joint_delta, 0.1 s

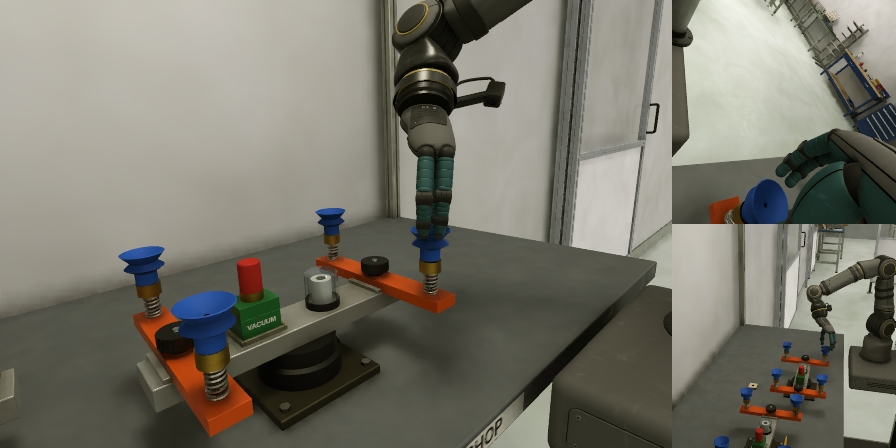R joints -36 -1 -15 118 38 77 -120, 288 198 156, 1 3 -100, -60 80 2, 46, tips 12 10 104, 18 69 105, 4 68 105. Torso joints 520. Base. Camera 58 506 247, 76 -61 -23, -63 -77 -6

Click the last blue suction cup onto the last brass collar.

R507509495472480526514501t501500500i500500500m500500500
